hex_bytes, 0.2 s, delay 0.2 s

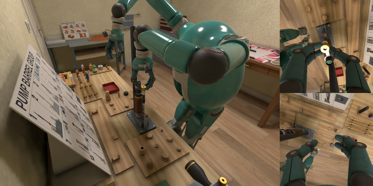R -149 283 815, -17 96 -20, -75 0 66, 45, tips 0 -32 145, 12 30 147, -12 30 147. L 9 354 611, -1 100 1, -98 -1 -19, 16, tips 0 15 144, 12 -19 146, -12 -17 146. Base. Camera 617, -1 54 84, 100 1 0

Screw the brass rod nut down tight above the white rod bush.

800800800800800800A4C8008008008008008008008008007EC7FC80180B7FAD43FE18007D07E580081E7F380081B7F3800800800
